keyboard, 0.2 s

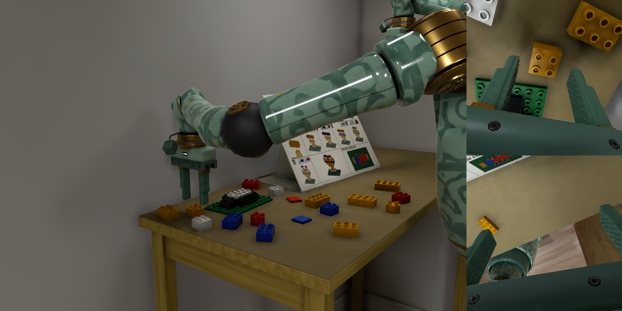R 535 0 1380, 0 100 0, 81 0 58, 110. L -96 288 965, 0 100 0, -73 0 69, 52. Base. Camera 1134, 0 19 98, 100 2 0

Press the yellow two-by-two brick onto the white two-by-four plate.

L> f11
